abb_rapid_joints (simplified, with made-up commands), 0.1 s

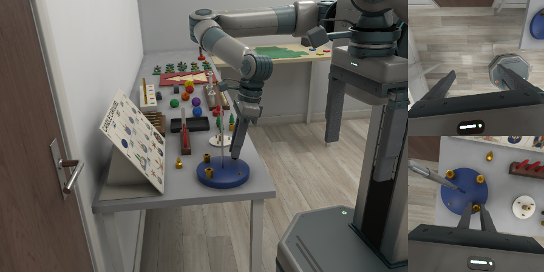R joints 90 14 -104 121 -109 84 -62, 490 4 55, 23 -4 -97, -15 -99 0, 23. L joints 107 80 -85 125 105 -106 48, 415 442 260, 0 0 -100, 0 -100 0, 128. Torso joints 581. Base. Camera 766 892 541, -18 -89 -42, -97 22 -4
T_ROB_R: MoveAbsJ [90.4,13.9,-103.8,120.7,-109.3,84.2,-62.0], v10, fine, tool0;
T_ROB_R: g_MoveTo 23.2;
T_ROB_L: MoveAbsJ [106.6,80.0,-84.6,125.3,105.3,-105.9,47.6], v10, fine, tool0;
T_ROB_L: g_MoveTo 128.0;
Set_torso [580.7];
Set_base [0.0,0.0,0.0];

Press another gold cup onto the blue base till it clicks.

T_ROB_R: MoveAbsJ [90.1,14.0,-104.1,120.8,-109.8,84.1,-61.9], v20, fine, tool0;
T_ROB_R: g_MoveTo 0.2;
T_ROB_L: MoveAbsJ [106.6,80.1,-84.6,125.4,105.3,-105.9,47.6], v10, fine, tool0;
Set_base [-0.2,0.0,0.0];
